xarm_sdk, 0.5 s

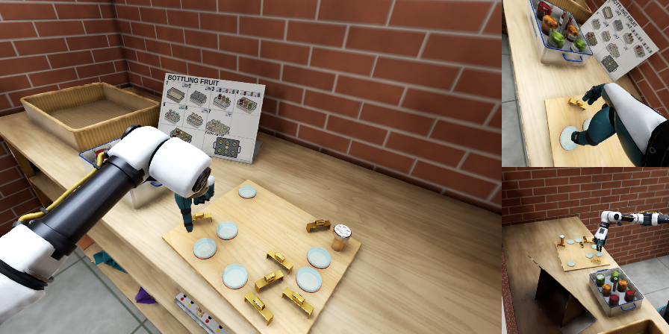R 472 -588 114, 0 0 -100, 93 38 0, 68, tips 15 5 125, 24 88 126, 7 88 125, -10 41 65, -22 39 60. Base. Camera 112 -816 525, 80 20 -56, 27 -96 4
arm.set_servo_cartesian([472.1, -588.3, 114.2, -179.9, -0.2, 112.1])
arm.set_gripper_position(599)
arm.move_thumb(15.4, 5.5, 124.6)
arm.move_index(23.6, 88.3, 125.6)
arm.move_middle(6.5, 87.9, 125.5)
arm.move_ring(-10.2, 40.6, 65.5)
arm.move_little(-21.5, 39.1, 59.8)
base.move(0.0, 0.0, 0.0)

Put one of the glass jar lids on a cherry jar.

arm.set_servo_cartesian([455.5, -627.1, 77.4, -180.2, 0.1, 112.6])
arm.set_gripper_position(601)
arm.move_thumb(15.4, 5.2, 124.6)
arm.move_index(24.1, 88.0, 125.6)
arm.move_middle(6.5, 88.1, 125.5)
arm.move_ring(-10.2, 40.6, 64.9)
arm.move_little(-20.6, 38.9, 59.2)
base.move(0.0, -0.1, 0.0)
